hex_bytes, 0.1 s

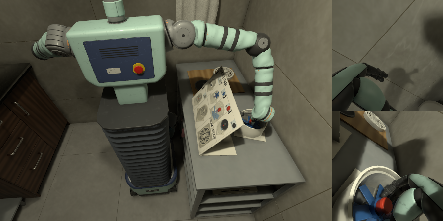R 440 756 581, 0 100 0, 51 0 86, 23, tips 3 22 103, 20 56 105, 2 57 104. L -398 547 1029, 0 100 0, 9 0 -100, 81, tips 13 10 103, 18 -89 104, 3 -89 105. Base. Camera 817, -3 74 67, 100 4 0

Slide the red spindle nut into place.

7FF8027EF7FD7FF7B78368217F98077FD8298008018217FE8048027FE800800800000800800800800800800800800800800800800
